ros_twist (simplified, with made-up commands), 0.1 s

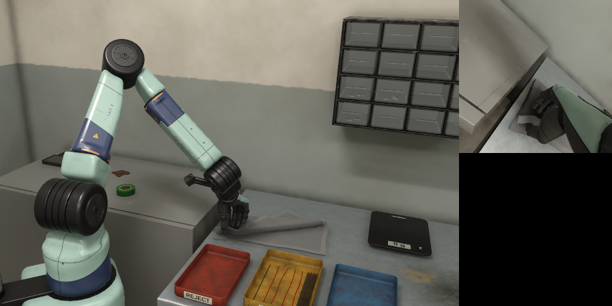R 445 91 -12, -2 -3 -100, 66 75 -3, 31, tips 15 24 124, 21 70 125, 4 69 125, -12 70 122, -28 72 109. Camera -25 -921 624, 40 85 -34, 91 -42 2

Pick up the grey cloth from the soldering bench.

twist: {linear: {x: 0.030, y: 0.011, z: 0.121}, angular: {x: 0.00, y: 0.00, z: 0.00}}
gripper: {position: 0.030}
thumb: {thumb_x: 0.000, thumb_y: 0.000, thumb_z: 0.000}
index: {index_x: 0.000, index_y: 0.000, index_z: 0.000}
middle: {middle_x: 0.000, middle_y: 0.000, middle_z: 0.000}
ring: {ring_x: 0.000, ring_y: 0.000, ring_z: 0.000}
little: {little_x: 0.000, little_y: 0.000, little_z: 0.000}
